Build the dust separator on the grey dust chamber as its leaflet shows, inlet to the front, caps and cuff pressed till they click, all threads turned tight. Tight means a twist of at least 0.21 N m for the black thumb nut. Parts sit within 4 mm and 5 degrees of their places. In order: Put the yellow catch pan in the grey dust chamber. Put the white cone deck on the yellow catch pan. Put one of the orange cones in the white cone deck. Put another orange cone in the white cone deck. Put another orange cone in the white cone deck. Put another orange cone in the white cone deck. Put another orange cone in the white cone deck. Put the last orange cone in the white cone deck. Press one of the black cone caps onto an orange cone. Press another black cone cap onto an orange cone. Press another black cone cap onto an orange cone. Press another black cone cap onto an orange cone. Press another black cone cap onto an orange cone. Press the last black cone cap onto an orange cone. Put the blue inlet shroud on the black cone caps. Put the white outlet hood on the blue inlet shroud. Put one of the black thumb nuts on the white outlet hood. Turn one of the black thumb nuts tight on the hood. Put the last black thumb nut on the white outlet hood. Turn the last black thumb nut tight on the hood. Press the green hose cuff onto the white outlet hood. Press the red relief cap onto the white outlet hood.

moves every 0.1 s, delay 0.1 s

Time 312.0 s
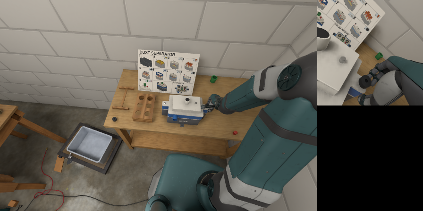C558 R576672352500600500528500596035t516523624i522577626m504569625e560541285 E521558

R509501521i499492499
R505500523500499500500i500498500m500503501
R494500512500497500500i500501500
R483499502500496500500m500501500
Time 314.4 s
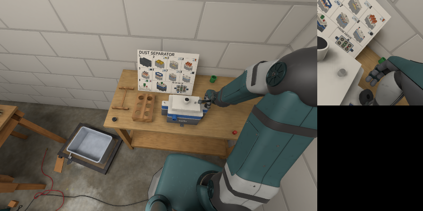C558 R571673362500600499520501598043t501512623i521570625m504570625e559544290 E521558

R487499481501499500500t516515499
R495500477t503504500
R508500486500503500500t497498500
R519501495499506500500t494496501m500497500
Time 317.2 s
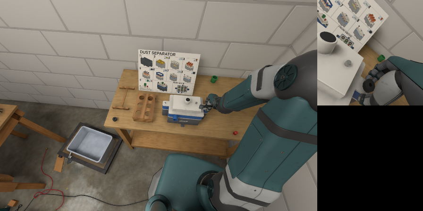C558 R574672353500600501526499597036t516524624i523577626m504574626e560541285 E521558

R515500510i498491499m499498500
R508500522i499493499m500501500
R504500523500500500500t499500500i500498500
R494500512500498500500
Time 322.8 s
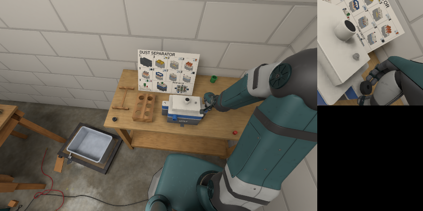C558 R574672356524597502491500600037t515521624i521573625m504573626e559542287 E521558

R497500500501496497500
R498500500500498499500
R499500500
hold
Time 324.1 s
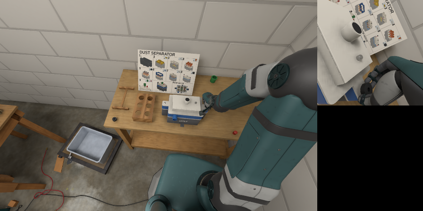C558 R573672357527596504485500599025t515524625i521565626m504563626e558542287 E521558

Rt500505499i500497499m500497499
Rt501517496i500490496m500493498
Rt503527491i499484493m501490496
R500500500500501501500t503530490i499481493m501489496
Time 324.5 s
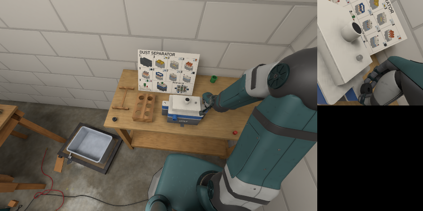C558 R573672357527596504485500599023t515525624i521563625m504563625e558542287 E521558

R501500500500503502500i499481493
R501499500500506504500m500489496
R502499500499509507500
R502500501499512509500
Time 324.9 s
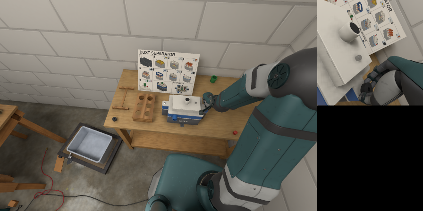C558 R573672357524597503490500599020t515527624i522562625m504563625e559542287 E521558

R502500501500514510500
R503500500501514510500
R504500500501515510500
R504500500501515510500t507529489i498484493m501488495
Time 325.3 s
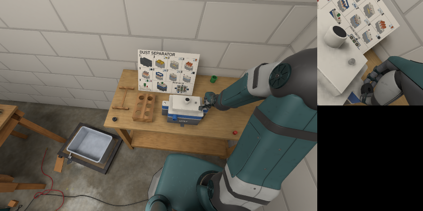C558 R573672357511599500508500600020t512527624i522560625m504563625e559542287 E521558

R504500499502515510500
R504500499502515510500
R504500499503516510500t510529489
R504500498504516510500
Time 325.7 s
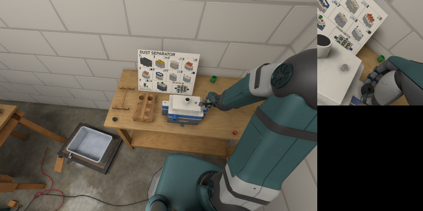C558 R573672357497600501528500596020t510527624i521560625m504563625e560542287 E521558

R504500498504516510500
R504500498504515510500t512529490
R504501497504513508500
R504501497504511507500
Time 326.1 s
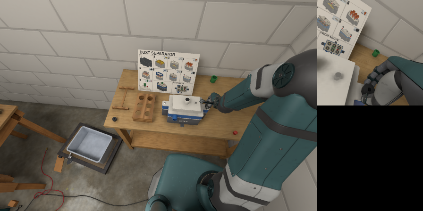C558 R573672357484598509548500588019t510527624i521560625m504564625e561543287 E521558

R503501497503508505500
R503500497502506504500
Rt512529489
hold
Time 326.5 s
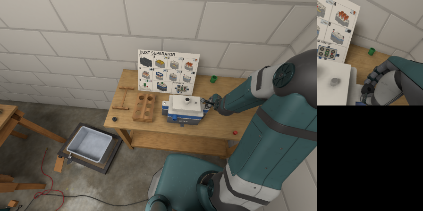C558 R573672357478596515557500582020t512527624i521560625m504564625e561543287 E521558

R502500498
hold
hold
Rt506515496i500492497m500493498
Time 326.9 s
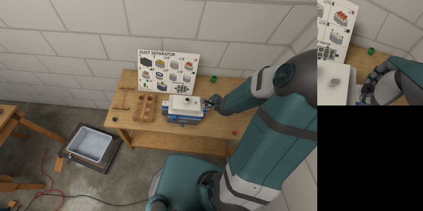C558 R573672357478596516558500582020t513527624i521560625m504563625e561543287 E521558

Rt499500500i500499500m500499500
Rt499498500i500502500m500502500
Rt499496500i499504500m500504500
Rt501492500i499511500m500509500
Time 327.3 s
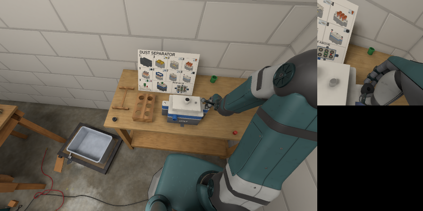C558 R573672357478596516558500581023t513525624i521562625m504565625e561543287 E521558

Ri499512500m500510500
Rt502497500i500511500m500506500
Ri500503500m500501500
R500500500499499499500i501499500
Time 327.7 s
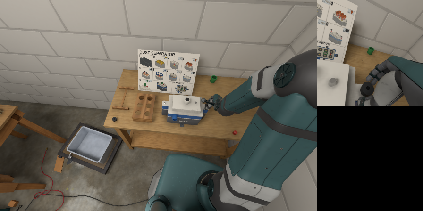C558 R574672357478596516558500581041t514519624i520574625m504574625e561543288 E521558

R500500500498496497500
R499500501497493495500
R499500501496490494500
R499500501496488492500
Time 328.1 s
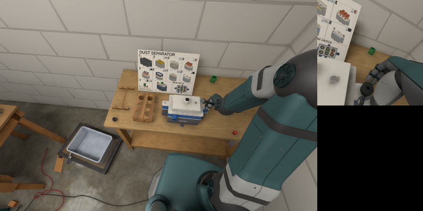C558 R574672357481597512554500584039t515520624i521573625m504573625e561543287 E521558

R499499501496487491500
R498499500496486491500
R498500500496486491500
R498500500497485490500
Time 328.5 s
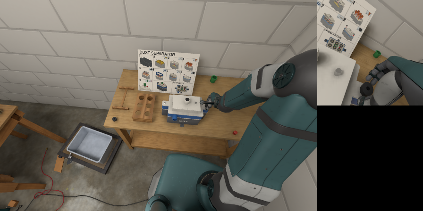C558 R574672357491600504537500593038t515520624i521573625m504573625e560542287 E521558

R498500501497485490500
R498500500498486490500
R498500499498486490500
R498500499499486490500
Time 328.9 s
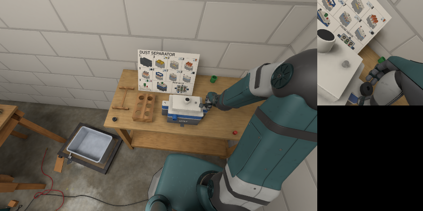C558 R573672357505600499517500599038t515520624i521573625m504573625e560542287 E521558

R498500499499486490500
R498501499500487491500
R498500499500488491500
R498500499501490493500
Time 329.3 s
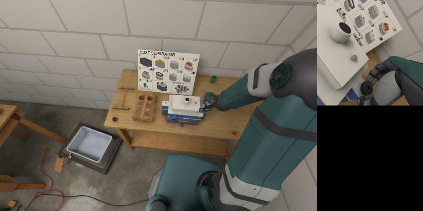C558 R573673356519598501497500600038t515520624i521573625m504573625e559542287 E521558

R499500500501493495500
R499501500500496497500
hold
hold
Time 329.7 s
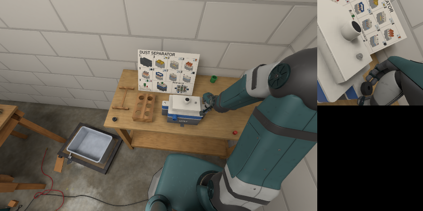C558 R573673356527596504486500599038t515520624i521573625m504573625e558542287 E521558

Rt500504500i500495500m500495500
hold
Rt500504500i500495500
Rt500504500i500495500m500495500
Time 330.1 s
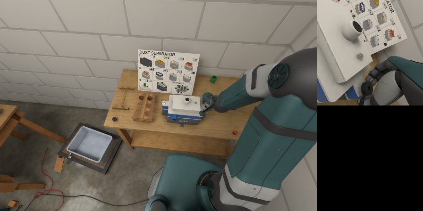C558 R573673356527596504486500599033t515522624i521570625m504570625e558542287 E521558

Ri500495500m500495500
Rt500504500i500498500
Rt500504500i500501500m500498500
Rt500504500m500501500
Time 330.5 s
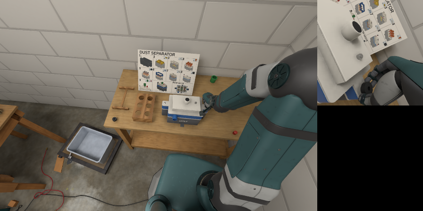C558 R573673356527596504486500599025t515526624i521566626m504565625e558542287 E521558

Rt501509498i499491498m500496499
Rt502519494i499483495m500492497
Rt503527489i499478492m501488495
R501500500500503502500
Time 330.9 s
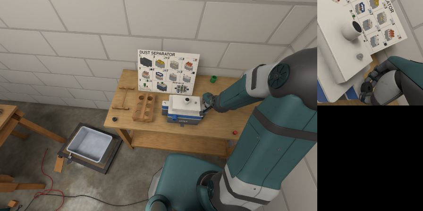C558 R573673356527596504486500599021t515528624i521565625m504564625e558542287 E521558

R501499500500505504500t503528490i499479493m501489496
R501499500499508506500t503527490
R502499500499511508500
R502499500500513510500
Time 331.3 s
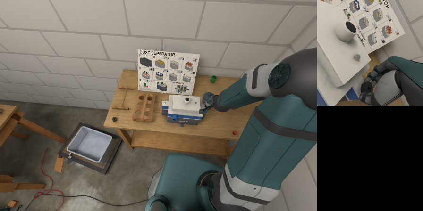C558 R573673356521598501494500600020t514528624i522564625m505563625e559542287 E521558

R502499500501514510500
R503499500501515510500t507528489m500490496
R503499499501515510500
R504499499501515510500
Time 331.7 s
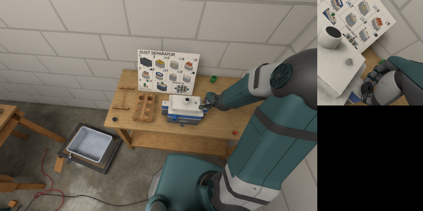C558 R573673357507600499515500599020t510528624i522563625m504563625e559542287 E521558

R504499499502515510500t511529489i498482493
R504499499503515510500
R504500499504515510500t514529489m500489496
R504500498504515510500
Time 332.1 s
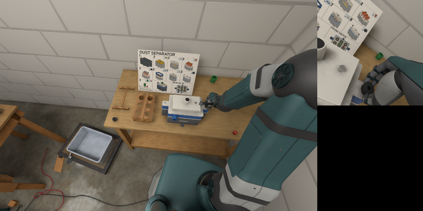C558 R573673357493600503535500594019t507529623i523562625m504564625e560542287 E521558

R504500498504515510500t517529489m500488496
R504500498504514509500
R504500498504512507500t519529489
R503500498503509505500
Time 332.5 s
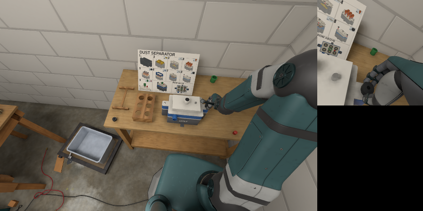C558 R573673357481598511552500585019t507529623i523562625m504565625e561543287 E521558

R503500499503506504500
R502500499502504502500t520529488i497481492
hold
hold
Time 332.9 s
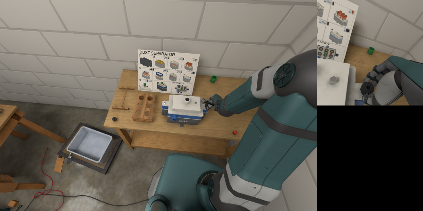C558 R574673357478596516558499582019t508529623i523562626m504564625e561543288 E521558

Rt520529488
hold
Rt512517495i498489496m500494498
Rt500502500i500499500m500499500
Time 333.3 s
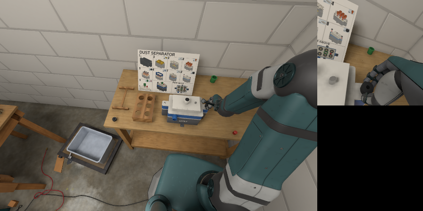C558 R574673356478596516558499582020t511529623i523563626m504564625e561543288 E521558

Rt499498500i500502500m500502500
Rt500496500i500504500m500504500
Rt502492500i500510500m500510500
Rt505492500i499510499
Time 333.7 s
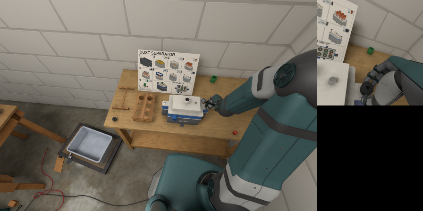C558 R574673356478596516558499581026t509525624i523566626m504567625e561543287 E521558

Rt505495500i498506499m500505500
Rt503499501i498501500
Rt502501501
hold
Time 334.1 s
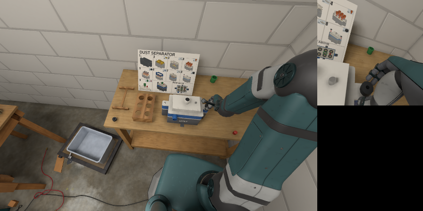C558 R574673356478596516558500581039t514519624i521574625m504574625e562543288 E521558

hold
hold
hold
hold
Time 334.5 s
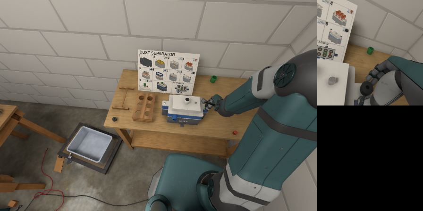C558 R574673356478596516558500581038t515520625i521573626m504574625e562543288 E521558

R500490500t500492500i500508500m501507500
R499478500
R493466499500498500500
R484461499500496500500
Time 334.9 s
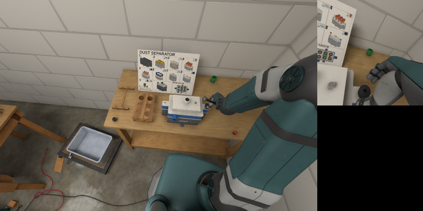C558 R574667356478596516558500581050t515514625i521580626m504579625e560541283 E521558

R469465499500492500500
R457474499499489500500
R451485500499486499500
R449493500498484498500
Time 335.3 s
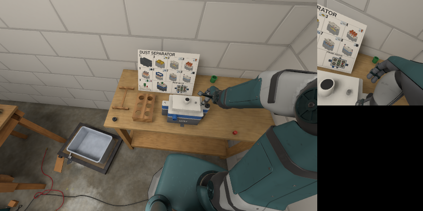C558 R560654356477596513548500588053t515513625i521581626m505581625e554535269 E521558

R448500499498482497500
R447503499499481496500
R446506499499481497500
R444509499499481497500
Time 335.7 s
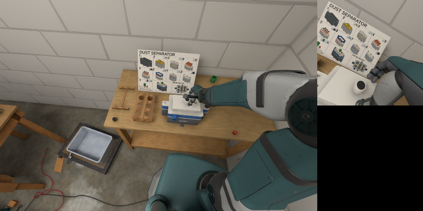C558 R541654355480598505524500597053t515513625i521581626m505581625e550534268 E521558

R442511499499481497500
R442513498500482497500
R441514498500482498500
R441516497500483498500
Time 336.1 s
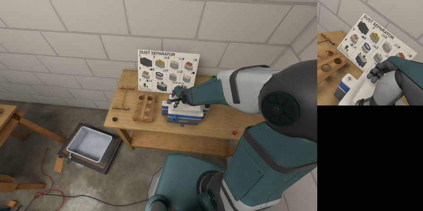C558 R519658354484599499498500600053t515513625i521581626m505581625e545536273 E521558

R441516497501483498500
R441517496501483498500
R442517496501483498500
R442516497501484498500
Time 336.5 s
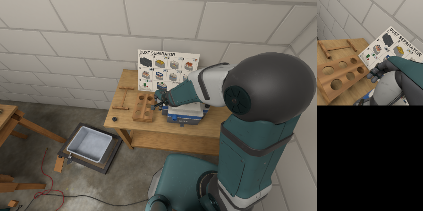C558 R496665354489599497473500596053t515513625i521581626m505581625e536540281 E521558

R442517497501485498500
R442517496501485498500
R443518495502485498500
R443518495502486498500
